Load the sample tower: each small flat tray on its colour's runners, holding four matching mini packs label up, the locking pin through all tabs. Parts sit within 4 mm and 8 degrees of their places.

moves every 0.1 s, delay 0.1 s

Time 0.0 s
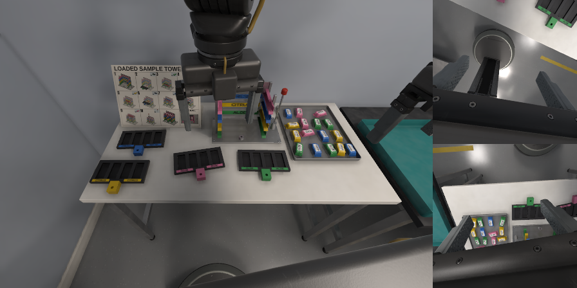C550 R585564307500600500402500482110e624483257 L499563313500600500598500518110e443477278 E490550

hold
R500498500 L500498500
R500492500e500492500 L500492500e500492500
R500484500e500484500 L500484500e500484500
R499477499e499478499 L499477499e500478499
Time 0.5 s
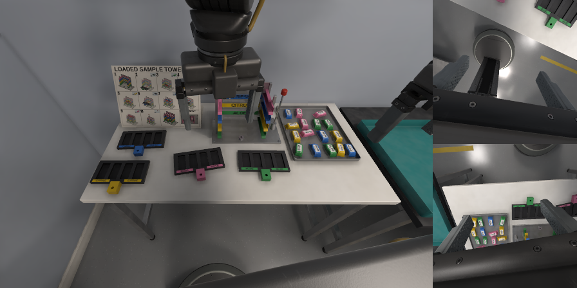C550 R585564307500600500402500482110e624484256 L499562313500600500598500518110e443478278 E490550

R499474499e498477498 L499474499e500477498
R500473500e498477498 L499474499e500477498
R500477500e500479499 L500477500e500478499
R500480500e500479500 L500480501e500479500
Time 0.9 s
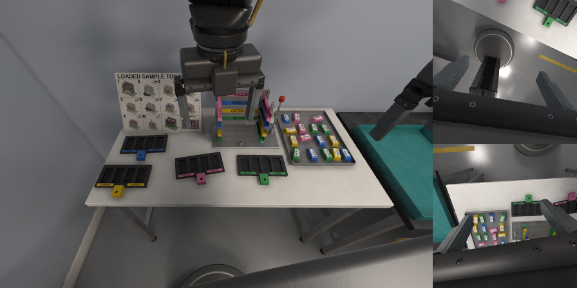C550 R585562307500600500402500482110e624483256 L498561313500600500598500518110e443477277 E490550

R500480500e500479500 L500479501e500479500
R500480500e501479501 L500480500e500479501
R499478500e501479501 L500479499e500478501
R499479499e500478501 L500479499e500479501
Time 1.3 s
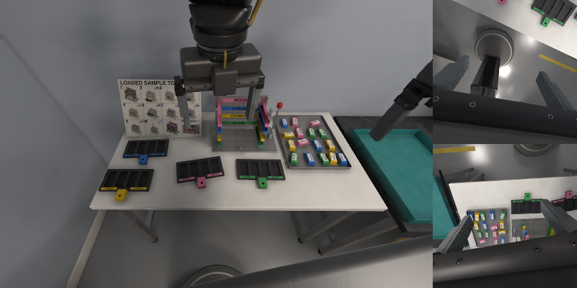C550 R585563307500600500402500482110e623483256 L498561313500600500598500518110e443477277 E490550

R500482499e501479502 L500482500e500480502
R500490500e502486503 L500490500e500486503
hold
hold
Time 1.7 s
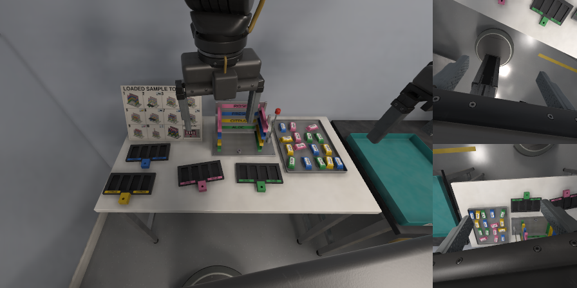C550 R585564307500600500402500482110e624483257 L499563313500600500598500518110e443477278 E490550

hold
hold
hold
L499499499
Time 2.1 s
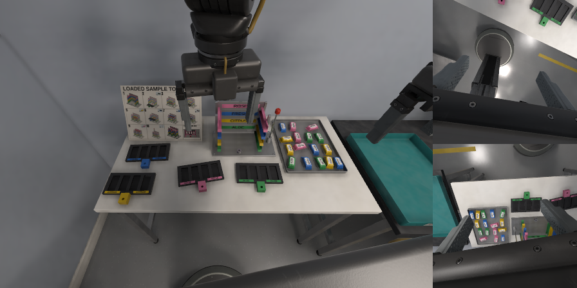C550 R585564307500600500402500482110e624483257 L499563313500600500598500518110e443477278 E490550

B500500494
B501500485
B502500473
R502500499 B502500463
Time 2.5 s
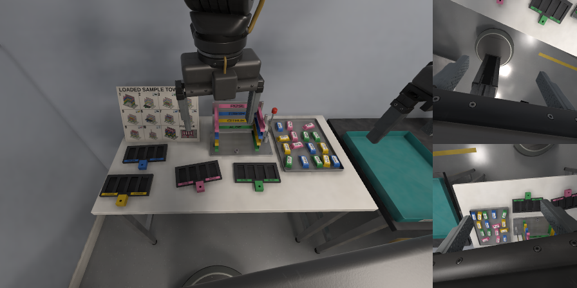C550 R585564307500600500402500482110e624483258 L499563313500600500598500518110e443477277 E490550

L502500500 B503500454
B503500445
B504500437
R500499499 B504500431
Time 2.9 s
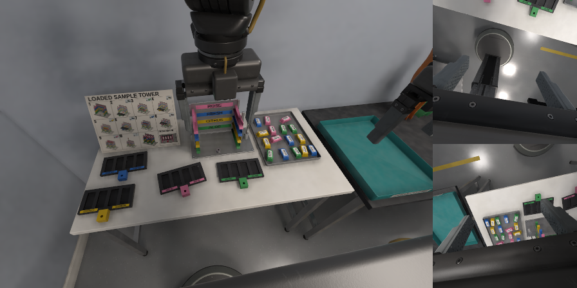C550 R585564307500600500402500482110e623483259 L499563313500600500598500518110e442477276 E490550

L501499499 B504500426
R501500499 B504500423
B505500422
B505500423
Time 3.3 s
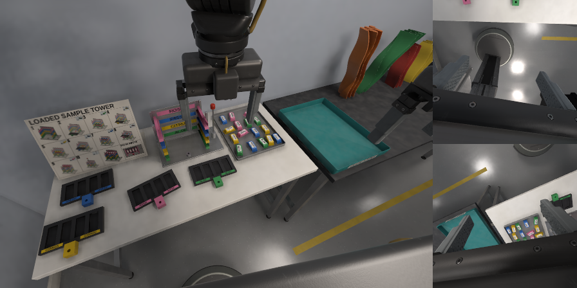C550 R585564307500600500402500482110e623483259 L499563313500600500598500518110e442477276 E490550

L499500500 B505500423
B504500427
B504500430
B504500437
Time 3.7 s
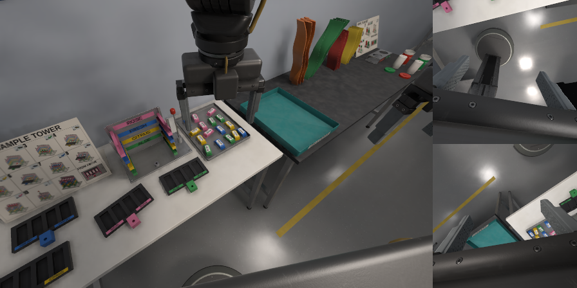C550 R585564307500600500402500482110e623483259 L499563313500600500598500518110e442477276 E490550

B503500445
R499499500 B503500453
R498499500 B503500462
L498500500 B502500473
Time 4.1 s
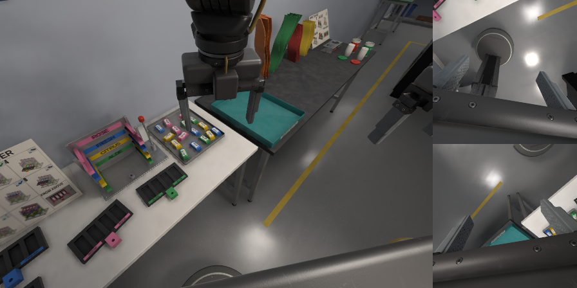C550 R585564307500600500402500482110e623483258 L499563313500600500598500518110e442477277 E490550

R498500501 B501500484
R498500501 L497500500 B501500495
B505500507
B513500520
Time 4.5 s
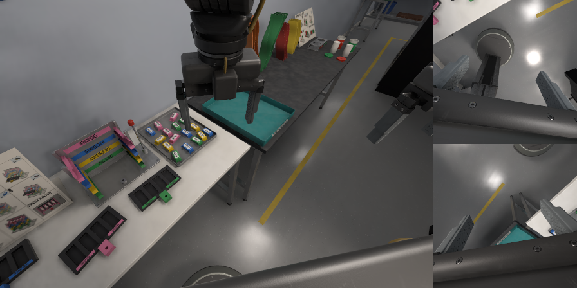C550 R585564307500600500402500482110e624483256 L498563313500600500598500518110e443477278 E490550

B523501532
R497501506 B532501542
R496501509 L496502508 B539502550
B546502559
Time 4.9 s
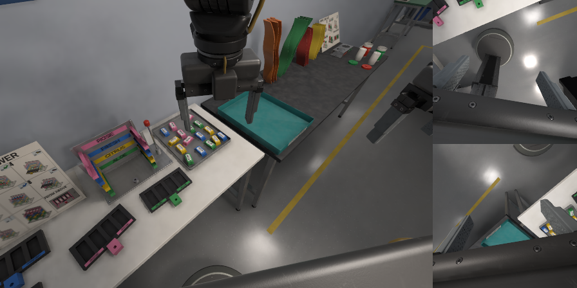C550 R585564308500600500402500482110e625483253 L498563314500600500598500518110e444477278 E490550

B551503566
R497499499 B554503571
B556504575
R496499500 L497500500 B556504575
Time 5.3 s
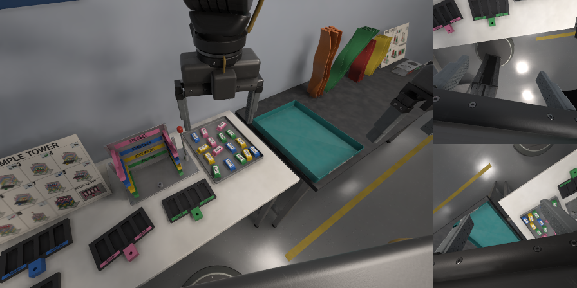C550 R585564308500600500402500482110e625483250 L498563313500600500598500518110e444477277 E490550

B556504574
B553504569
B550503566
B543503556
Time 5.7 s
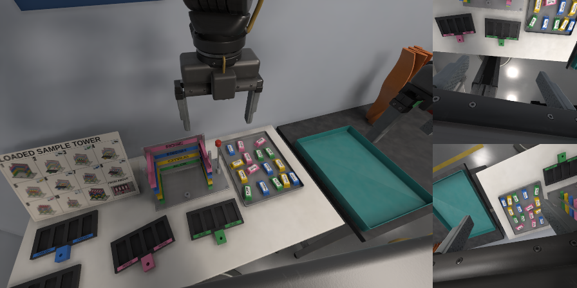C550 R584564307500600500402500482110e625482250 L498563313500600500598500518110e444477276 E490550

R501499495 B538502550
B530502539
R501499495 B522501528
L502499496 B512501515
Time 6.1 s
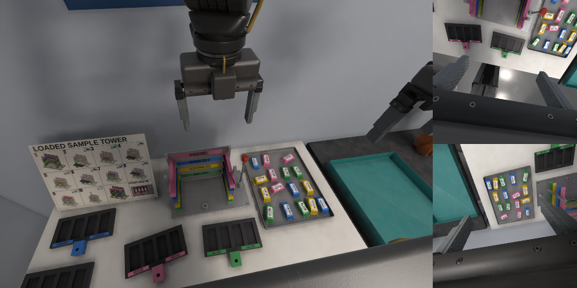C550 R585564307500600500402500482110e625483253 L498563313500600500598500518110e444477277 E490550

R503499495 L503499496
hold
hold
hold
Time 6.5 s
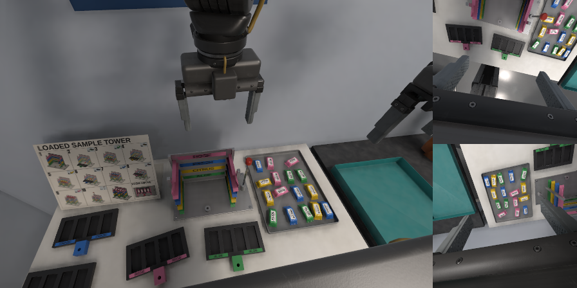C550 R585564307500600500402500482110e624483257 L498563313500600500598500518110e443477278 E490550

hold
hold
hold
hold
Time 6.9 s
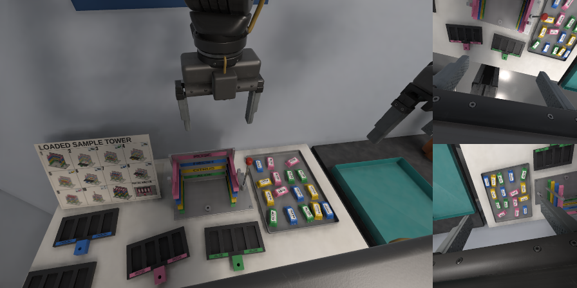C550 R585564307500600500402500482110e625483256 L499563313500600500598500518110e443477278 E490550

hold
hold
B500500500
E512507
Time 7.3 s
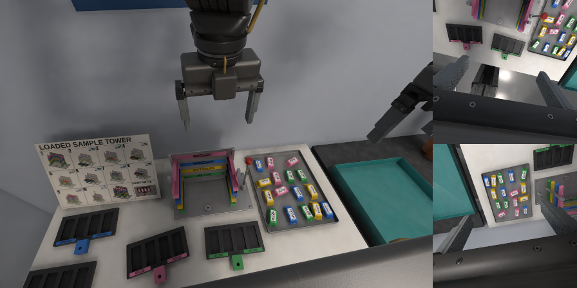C550 R585564307500600500402500482110e624483257 L498563313500600500598500518110e443477279 E490550

E530518
E544526
E540523
hold
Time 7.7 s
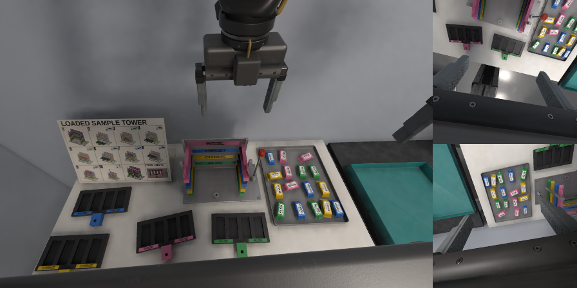C554 R594563297500600500400500495110e627481241 L509561314500600500600500505110e450475285 E497554

hold
hold
hold
hold
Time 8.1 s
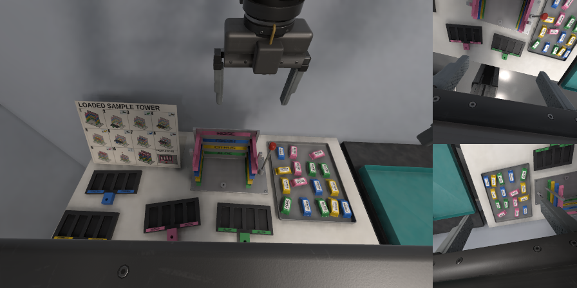C556 R598562291500600500400500501110e627481234 L514561313500600500600500499110e453474289 E501556

hold
hold
hold
R501500500501501501500
R504500501501503502500
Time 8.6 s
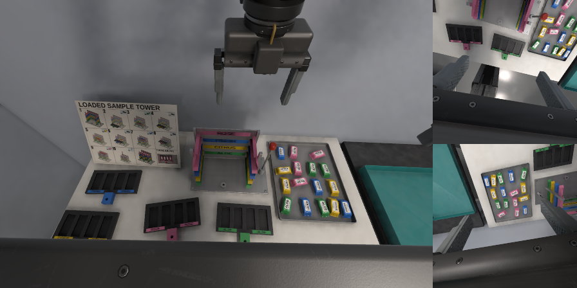C556 R598562291500600500400500501110e627481234 L514561313500600500600500499110e453474289 E501556

R507501502502505503500
R510502502503506504500e509509489
R513503502504508505500e511512486
R516503502504510506500e514516484
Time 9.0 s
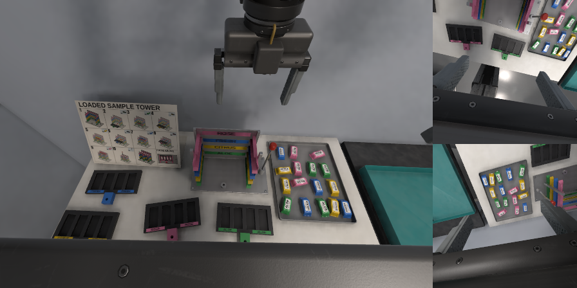C556 R600563292496600503400496507110e630484231 L514561313500600500600500499110e453474289 E501556

R518505503505511508500e517521483
R519508504505512509500e518525482
R520511504505513510500e520530483
R521515505504514511500e521534484
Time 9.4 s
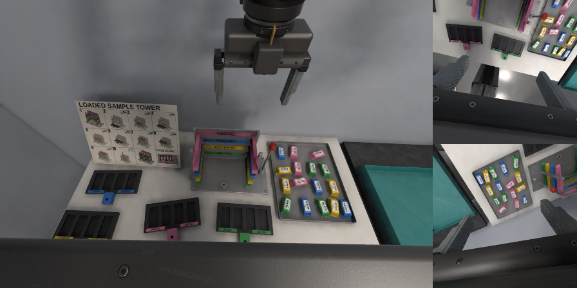C556 R608565293486598511404484521110e637492225 L514561313500600500600500499110e453475289 E501556

R520518506504514511500
R519523507503514512500
R516527508502513513500
R513531511501512513500e520546499
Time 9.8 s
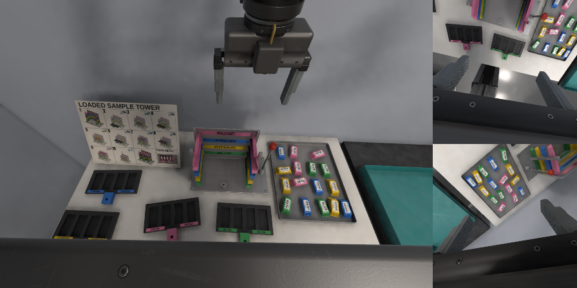C556 R616572296472594520414466538110e646508219 L514561313500600500600500499110e453474289 E501556

R509535514500511513500e520550505
R504538516499509512500e517549512
R499541518497507511500e515547517
R494541520496506510500e511544524
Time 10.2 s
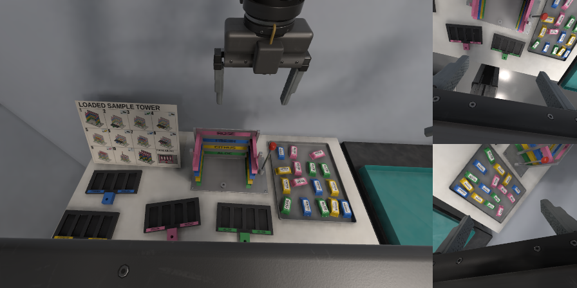C556 R620586301458587525429451551110e654528221 L514561313500600500600500499110e453474289 E501556

R489541523495504509500e510542529
R485540524494502507500e507537536
R482539525493501504500e503530541
R481536525493499501500e500525542
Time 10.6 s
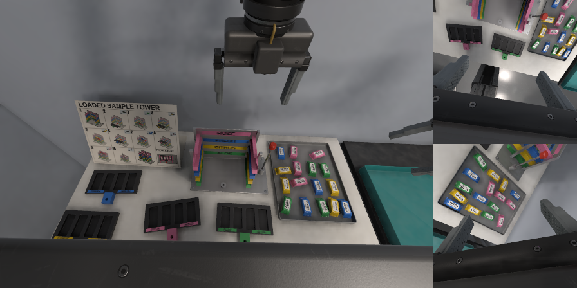C556 R616603310448582522439446558110e658545233 L514561313500600500600500499110e453474289 E501556

R481534524493498499500e497519544 Le499500500
R483529523494498497500e495511544
R486525523494497494500e493503546
R489523521493496492500e489497546
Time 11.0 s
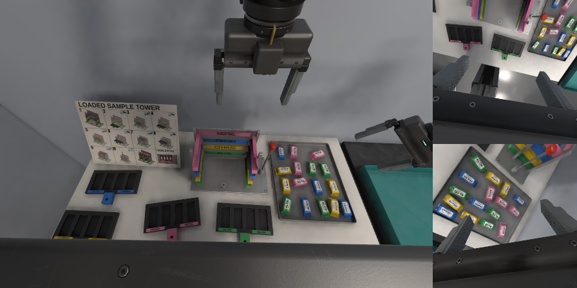C556 R609618320448584513438452562110e656553250 L514561313500600500600500499110e453475289 E501556

R495517521495497489500e489492542
R501512519496497488500e489487538
R505508517496498487500e488483534
R509504516497498486500e487481531
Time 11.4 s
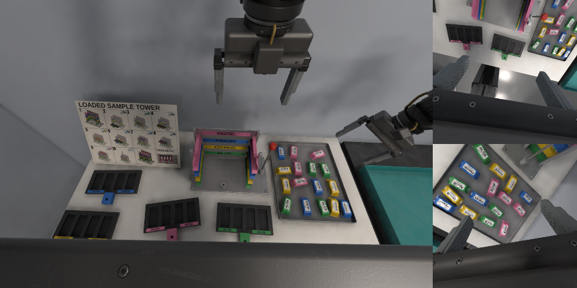C556 R606626329459591504429466562110e652551268 L514561313500600500600500499110e453475289 E501556

R514500516498499485500e487480527
R516496515499499486500e486477524
R518495513499499487500e486478521
R519493512499500488500e488479516
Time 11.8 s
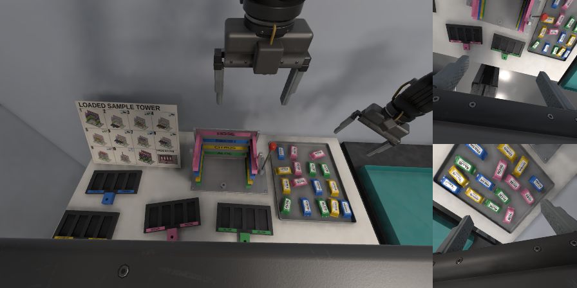C556 R611626335478597500423482561110e646542280 L514561313500600500600500499110e453475289 E501556

R518492510500500489500e489482513
R517491509500501490500e491485510
R514491507500501492500e492486508
R511493505501500493500e494488505
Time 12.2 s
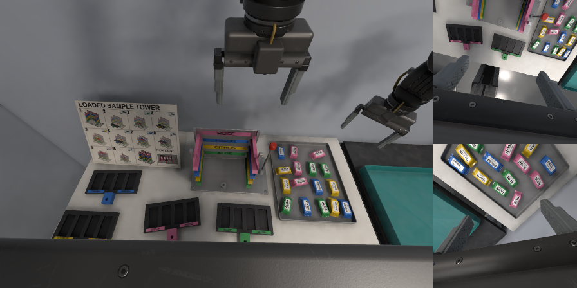C556 R619622340493600499421495562110e642534285 L514561313500600500600500499110e453474289 E501556

R507495503501500495500
R503497502
hold
hold
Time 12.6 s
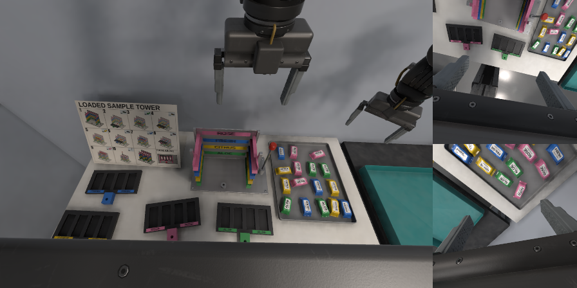C556 R622620342500600500422500562110e640531287 L514561313500600500600500499110e453474289 E501556

hold
L497501497500489500460
L495503495501476500460
L493504493501466499460
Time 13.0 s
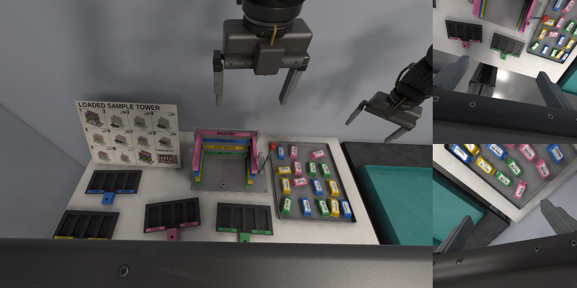C556 R622620342500600500422500562110e640531287 L513561313500600500600500509102e452475289 E501556

L492505492501461499460
L491505492501459499470
L491506491501458500500
L490507491501459500500
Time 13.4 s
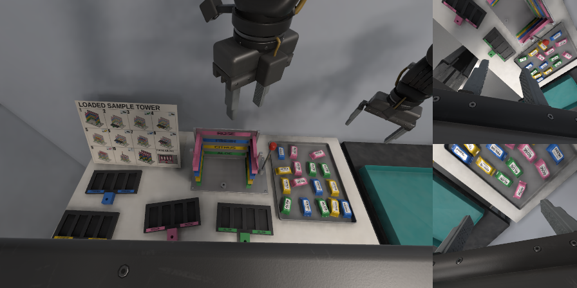C556 R622620342500600500421500562110e640531287 L510563309500600502580498560050e448477293 E501556

L489509491501458501500
L488513490502458501500
L486516490502458502500e498507508
L483520490502458503500e499508509
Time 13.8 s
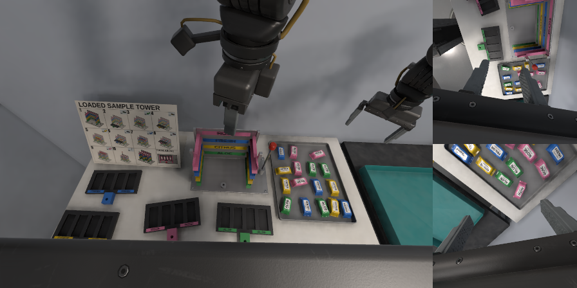C556 R622620342500600500421500562110e640531287 L506568306498600504532497595050e446479297 E501556

L482524490501459503500e500511512
L480528490501459504500
L477532490500459505500
L475536489499459505500
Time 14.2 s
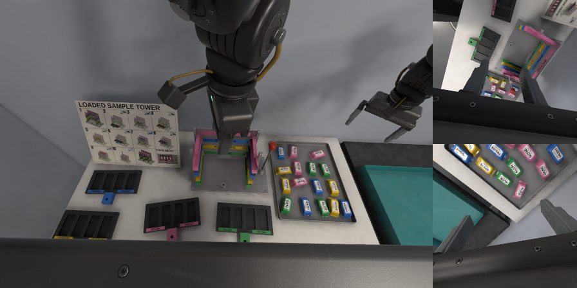C556 R622620342500600500421500562110e640531287 L498578302491600502474495596050e445484302 E501556

L474540488498459506500
L472544487497459506500
L471549486496459506500e491538528
L471550486495460506500
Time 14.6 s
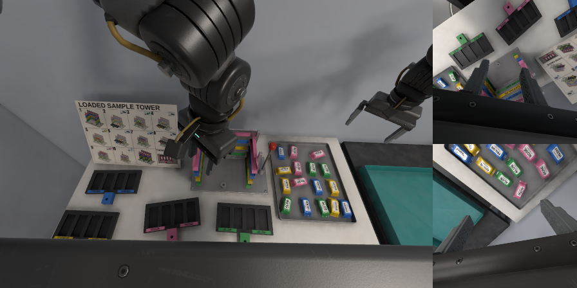C556 R622620342500600500422500562110e640531287 L487595296484598491425494566050e443496313 E501556

L471550486495459505500
L471550486494459504500
L471549486493460503500
L471549486493459502500
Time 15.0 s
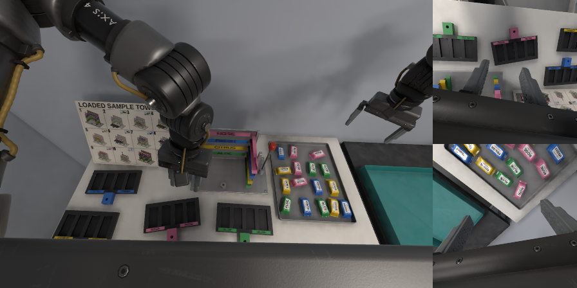C556 R622621342500600500421500562110e640531287 L475617290488596474401491515050e434516324 E501556

L470548486494459500500e443554506
L469545486494460499500
L467542485495460498500
L466538485496459497500
